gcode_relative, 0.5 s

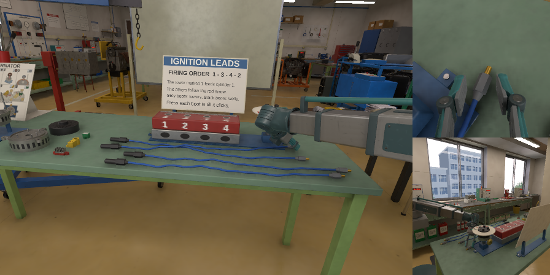R 328 -583 25, -59 -53 -61, -61 79 -10, 38. Base. Camera 612 287 389, 7 -92 -38, -100 -9 3

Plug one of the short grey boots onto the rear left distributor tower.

G91 G1 X-0.6 Y-0.2 Z-0.6 A0.0 B0.0 C0.0 S0.1
